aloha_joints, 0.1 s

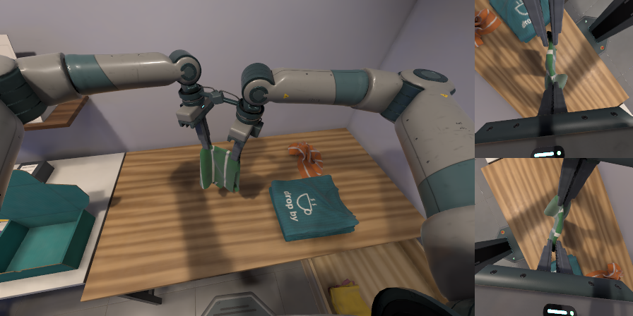R joints 89 30 -87 115 -95 82 24, 552 -45 1201, 10 18 -98, 88 -48 1, 10. L joints 97 23 -99 93 102 -80 -50, 613 52 1198, -7 -10 -99, -88 47 1, 3. Torso joints 932. Base. Head -6 48. Camera 137 -5 1655, 66 -7 -75, -10 -99 0
[1.693, 0.401, -1.722, 1.626, 1.773, -1.393, -0.867, 0.02, 1.550, 0.523, -1.515, 2.010, -1.661, 1.432, 0.415, 0.08, 0.932, 0.000, 0.000, 0.000, -0.103, 0.839]

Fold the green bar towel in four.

[1.694, 0.398, -1.722, 1.626, 1.772, -1.395, -0.862, 0.00, 1.549, 0.528, -1.514, 2.014, -1.661, 1.430, 0.414, 0.04, 0.932, 0.000, 0.007, 0.036, -0.103, 0.839]
